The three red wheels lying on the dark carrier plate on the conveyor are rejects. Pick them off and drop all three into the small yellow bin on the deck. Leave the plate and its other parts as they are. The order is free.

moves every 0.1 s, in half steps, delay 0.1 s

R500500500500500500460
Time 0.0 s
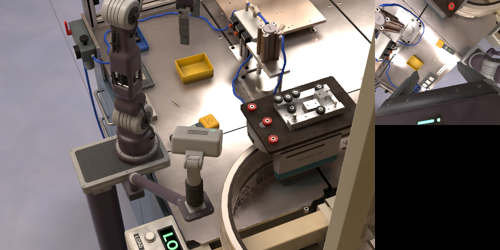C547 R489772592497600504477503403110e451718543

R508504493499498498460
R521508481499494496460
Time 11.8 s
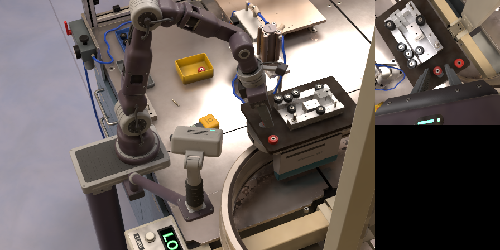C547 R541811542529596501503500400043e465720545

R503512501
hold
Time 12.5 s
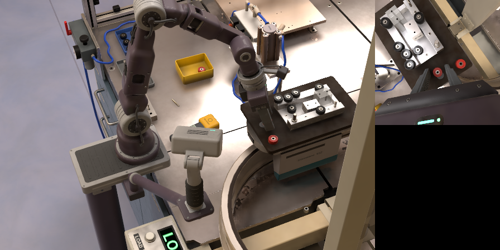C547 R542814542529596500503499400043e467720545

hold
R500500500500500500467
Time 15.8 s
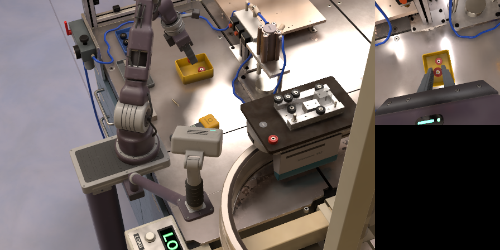C547 R488847645531594512537500407024e462738593

R502514499
R503526501
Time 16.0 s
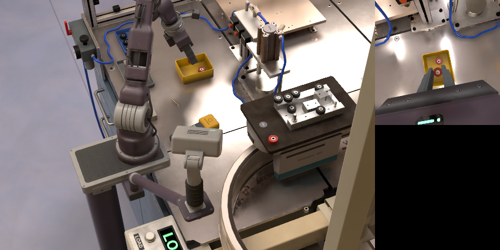C547 R488847645531594512537500407024e462738593

R505540503e505520522
R505542503e511522522
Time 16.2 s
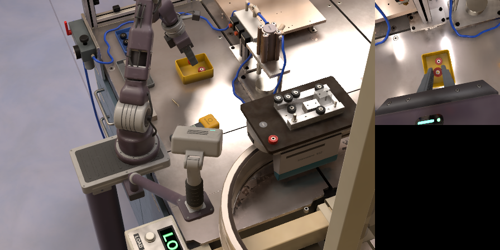C547 R488849645531594512537500407024e461739595

R504540501e514520518
R503530501501498502500
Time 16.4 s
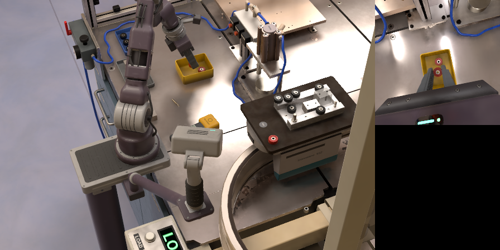C547 R489853646531594512537500407024e462741597

R503516501
hold
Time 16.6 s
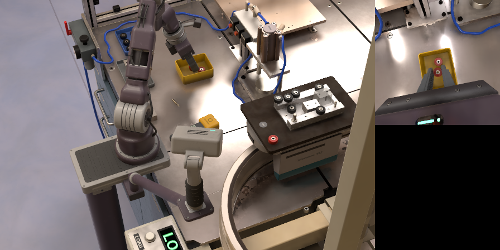C547 R489856646531594512537500407024e464743599

hold
R500500500
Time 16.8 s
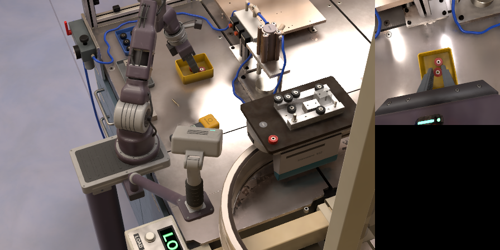C547 R489857646530594513538500407024e464744599

hold
R500500500500500500519
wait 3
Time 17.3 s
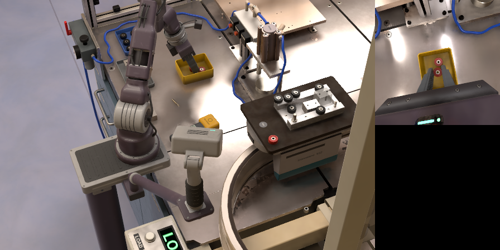C547 R489857646530594513538500407024e464744599

hold
hold
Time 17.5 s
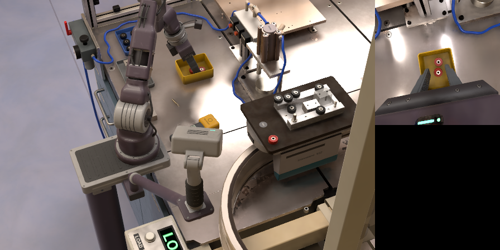C547 R489857646530594513538500407043e464744599

R499492498
R497476499
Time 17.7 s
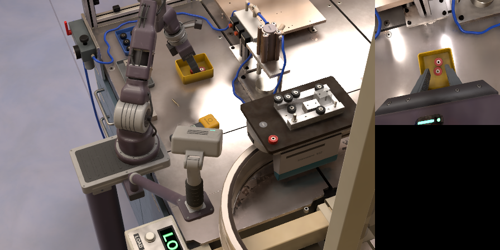C547 R489857646530594513538500407043e464744599

R496452493500502500500
R494430483
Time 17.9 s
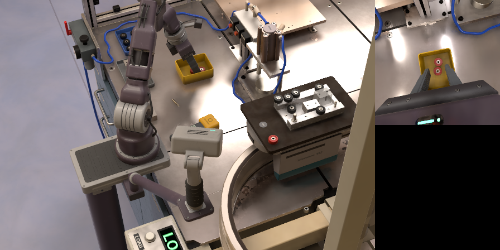C547 R489855646530594513538500407043e464742598

R503416465500506500500
R517412442498510501500
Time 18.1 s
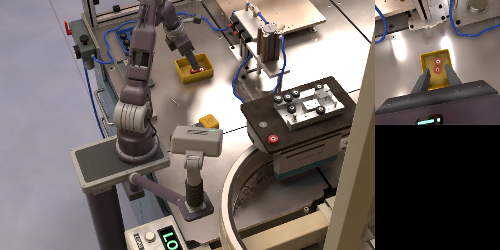C547 R488849644530594513537501407043e464739594

R528416424498512501500
R534424411498514501500
